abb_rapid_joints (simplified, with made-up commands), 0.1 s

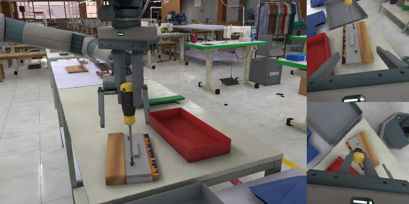R joints 113 63 -106 113 -79 91 7, 528 -379 198, 0 0 -100, -67 74 0, 31. L joints 76 14 -90 91 -76 43 -38, 553 -201 71, -15 -75 -64, -98 20 0, 128. Torso joints 706. Base. Camera 384 -969 389, 31 90 -31, 94 -33 -2
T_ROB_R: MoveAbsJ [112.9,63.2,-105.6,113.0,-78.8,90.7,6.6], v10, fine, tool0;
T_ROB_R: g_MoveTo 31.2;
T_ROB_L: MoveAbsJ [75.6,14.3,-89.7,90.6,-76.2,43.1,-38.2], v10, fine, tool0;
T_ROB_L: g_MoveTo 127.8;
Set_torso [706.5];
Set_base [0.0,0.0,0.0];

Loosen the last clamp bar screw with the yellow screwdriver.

T_ROB_R: MoveAbsJ [114.1,63.2,-107.3,112.9,-78.9,89.9,43.2], v80, fine, tool0;
T_ROB_R: g_MoveTo 0.0;
